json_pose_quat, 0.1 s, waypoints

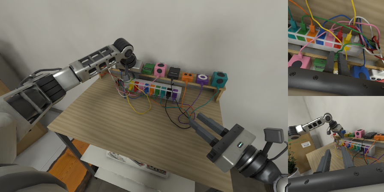R 383 -10 209, 48 88 0, 88 -48 0, 29. L 613 318 133, 47 5 -88, -11 99 0, 11. Base. Head 25 42. Camera 116 35 506, 67 31 -67, 42 -91 0
{"right": {"position": [0.383, -0.010, 0.209], "rotation": [0.359, -0.609, -0.361, -0.608], "gripper": 0.029}, "left": {"position": [0.613, 0.318, 0.133], "rotation": [0.242, -0.053, 0.969, 0.012], "gripper": 0.011}, "base": [0.000, 0.000, 0.000], "head": [0.435, 0.734]}

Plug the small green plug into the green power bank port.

{"right": {"rotation": [0.362, -0.611, -0.358, -0.606]}, "left": {"position": [0.618, 0.314, 0.133], "rotation": [0.243, -0.051, 0.969, 0.011], "gripper": 0.000}, "base": [0.000, 0.000, 0.001], "head": [0.424, 0.732]}
